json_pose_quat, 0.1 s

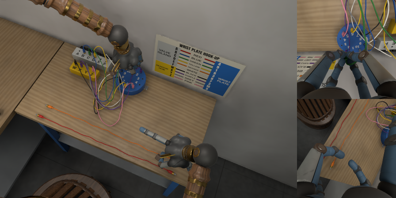R 536 -295 148, 2 50 -87, 100 5 5, 22, tips 0 -21 163, 145 0 158, 0 21 163, -146 0 157. L 772 68 182, 21 -7 -97, -77 61 -21, 8, tips 0 13 179, 14 -1 180, -1 -15 179, -13 0 179. Base. Camera 214 -379 1243, 39 23 -89, 59 -81 5
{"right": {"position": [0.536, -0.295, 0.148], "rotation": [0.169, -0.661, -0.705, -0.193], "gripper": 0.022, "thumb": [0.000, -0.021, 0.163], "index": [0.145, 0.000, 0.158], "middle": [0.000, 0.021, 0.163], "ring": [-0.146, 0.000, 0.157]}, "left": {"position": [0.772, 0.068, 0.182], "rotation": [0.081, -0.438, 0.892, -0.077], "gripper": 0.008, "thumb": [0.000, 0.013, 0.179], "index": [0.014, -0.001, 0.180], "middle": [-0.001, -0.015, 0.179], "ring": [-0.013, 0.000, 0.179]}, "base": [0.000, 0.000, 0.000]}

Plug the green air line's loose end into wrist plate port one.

{"right": {"position": [0.527, -0.320, 0.140], "rotation": [0.121, -0.662, -0.727, -0.136], "index": [0.147, 0.000, 0.158], "ring": [-0.147, 0.000, 0.157]}, "left": {"position": [0.801, 0.084, 0.175], "rotation": [0.105, -0.454, 0.882, -0.075], "gripper": 0.000, "thumb": [0.000, -0.003, 0.170], "index": [-0.011, 0.000, 0.165], "middle": [0.000, 0.009, 0.165], "ring": [0.008, 0.000, 0.165]}}
